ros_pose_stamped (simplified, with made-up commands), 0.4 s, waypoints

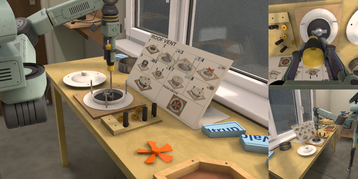R 629 273 226, 0 0 -100, 8 100 0, 35. Base. Camera 135 -740 568, 47 78 -40, 86 -51 1
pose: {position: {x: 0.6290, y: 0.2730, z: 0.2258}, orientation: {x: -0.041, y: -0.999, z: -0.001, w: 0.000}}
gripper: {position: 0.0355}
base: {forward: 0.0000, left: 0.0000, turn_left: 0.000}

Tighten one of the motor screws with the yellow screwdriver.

pose: {position: {x: 0.6292, y: 0.2731, z: 0.2351}, orientation: {x: 0.104, y: -0.995, z: -0.001, w: 0.000}}
gripper: {position: 0.0260}
base: {forward: 0.0000, left: 0.0001, turn_left: 0.000}
